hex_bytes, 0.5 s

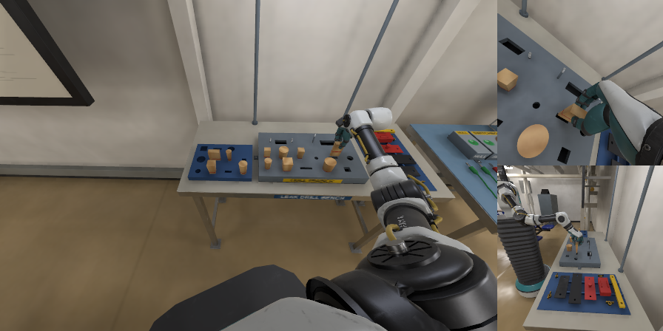R 402 568 621, -1 100 -3, 2 3 100, 13, tips 15 31 124, 23 60 125, 7 60 125, -10 43 56, -22 41 51. Base. Head -23 49. Camera 672, 0 75 66, 100 0 0

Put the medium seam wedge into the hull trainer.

7F48048DE800800800FFF80084F7D78057DB7F48017C47E8800800800800800800800800800800800
